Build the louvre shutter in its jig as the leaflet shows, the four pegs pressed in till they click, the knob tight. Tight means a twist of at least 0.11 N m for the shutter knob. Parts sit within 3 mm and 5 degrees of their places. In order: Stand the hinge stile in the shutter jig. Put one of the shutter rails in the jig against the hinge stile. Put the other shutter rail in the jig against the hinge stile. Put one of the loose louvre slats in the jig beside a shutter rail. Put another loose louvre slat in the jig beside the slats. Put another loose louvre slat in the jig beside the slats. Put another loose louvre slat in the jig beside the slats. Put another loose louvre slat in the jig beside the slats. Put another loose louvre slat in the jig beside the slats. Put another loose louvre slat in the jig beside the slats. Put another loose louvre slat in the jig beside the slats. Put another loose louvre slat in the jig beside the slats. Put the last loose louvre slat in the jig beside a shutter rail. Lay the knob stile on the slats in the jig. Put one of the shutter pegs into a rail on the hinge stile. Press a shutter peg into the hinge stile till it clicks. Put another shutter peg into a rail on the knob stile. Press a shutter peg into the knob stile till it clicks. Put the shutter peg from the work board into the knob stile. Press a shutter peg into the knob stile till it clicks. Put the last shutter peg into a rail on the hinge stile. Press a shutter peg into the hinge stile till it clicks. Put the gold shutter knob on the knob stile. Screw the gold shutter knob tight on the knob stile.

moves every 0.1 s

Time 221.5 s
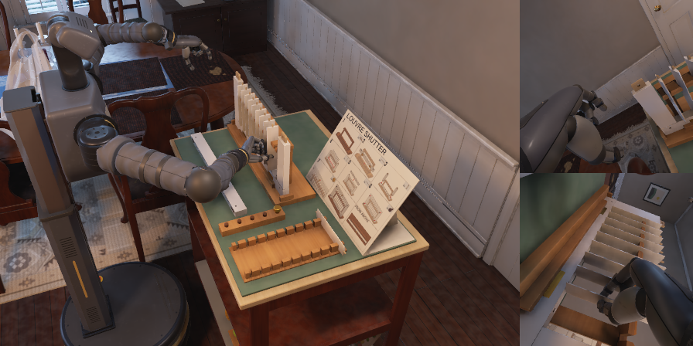C538 R502759601588536531468497595000t515538623i516555625m507545563r490543556l478541551e459703493 L436714691531594515416535458043t515493624i515414625m506457574r490460566l478461559e333698714

Rt501503499i501496499
Rt500499500i500501500
Rt500498500i500502500
Rt500497500i499503500
Rt500496500i499503500
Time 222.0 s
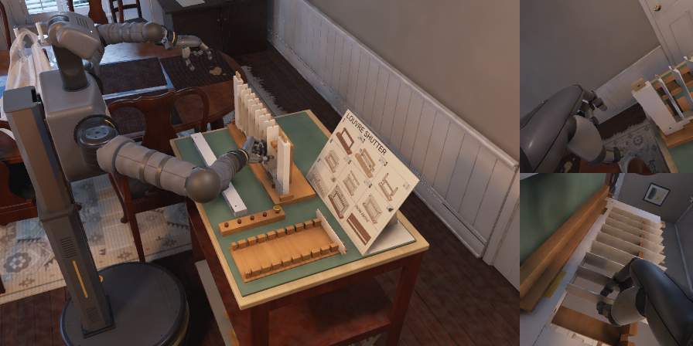C538 R502760601588536531468497595001t514535624i516558626m507545563r490543556l478541551e459703493 L436714691531594515416535457043t515493624i515414625m506457574r490460566l478461559e333698714

Rt500498500
Ri499503500m500500502r500500503l501498502
Rt501499501i500503500m500499507r500497506l501498505
Rm500499505r500499504l501498505
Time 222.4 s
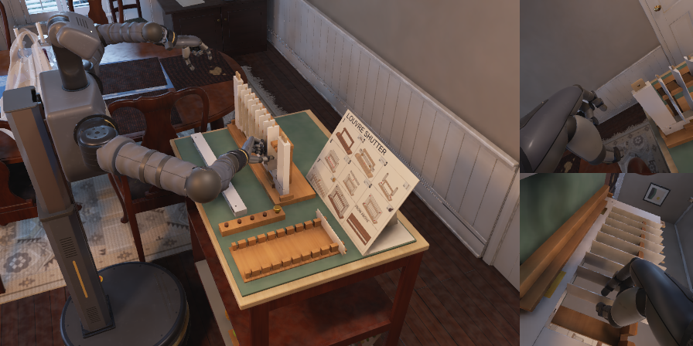C538 R502760601588536531468497595004t515533624i516561626m507544567r490541560l479539554e459703493 L436714691531594515416535457043t515493624i515414625m506457574r490460566l478461559e333698714

Rm500499507r500498506
R496499498t500499500m500500505r500499505l500500502
R491498496m499500505r500498503l500500502
R484499494r500500502e497496493
